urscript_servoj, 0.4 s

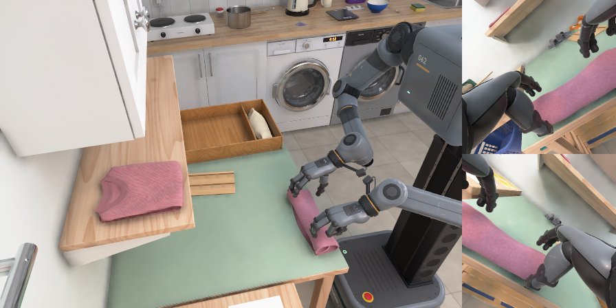R joints 20 33 -74 112 -26 -75 88, 454 -4 874, 27 4 -96, 96 1 27, 75, tips 17 1 124, 28 92 125, 6 93 125, -13 40 67. L joints -16 37 -39 122 -27 -51 63, 448 162 875, 27 -3 -96, -96 -2 -27, 74, tips 16 -1 124, 28 -92 125, 6 -92 125, -13 -40 67. Torso joints 738. Base. Camera 803 715 1699, -10 -76 -64, -98 17 -5
servoj([0.3416, 0.5833, -1.2873, 1.9551, -0.4454, -1.3090, 1.5424]) # right
rq_move(55) # right
set_thumb([0.017, 0.001, 0.124]) # right
set_index([0.028, 0.092, 0.125]) # right
set_middle([0.006, 0.093, 0.125]) # right
set_ring([-0.013, 0.040, 0.067]) # right
servoj([-0.2712, 0.6451, -0.6808, 2.1328, -0.4638, -0.8941, 1.1020]) # left
rq_move(58) # left
set_thumb([0.016, -0.001, 0.124]) # left
set_index([0.028, -0.092, 0.125]) # left
set_middle([0.006, -0.092, 0.125]) # left
set_ring([-0.013, -0.040, 0.067]) # left
set_torso([0.738])
set_base([0.000, 0.000, 0.0000])

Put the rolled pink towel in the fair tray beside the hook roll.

servoj([0.4116, 0.5604, -1.2068, 1.9519, -0.1529, -1.3429, 1.4169]) # right
rq_move(22) # right
set_thumb([0.017, -0.007, 0.124]) # right
set_index([0.028, 0.100, 0.125]) # right
set_middle([0.006, 0.100, 0.125]) # right
set_ring([-0.014, 0.041, 0.066]) # right
servoj([-0.1123, 0.6580, -0.6718, 2.1393, -0.1309, -1.1021, 0.9694]) # left
rq_move(32) # left
set_thumb([0.017, 0.004, 0.124]) # left
set_index([0.028, -0.097, 0.125]) # left
set_middle([0.006, -0.098, 0.125]) # left
set_ring([-0.014, -0.041, 0.066]) # left
set_base([0.000, 0.000, 0.0001])
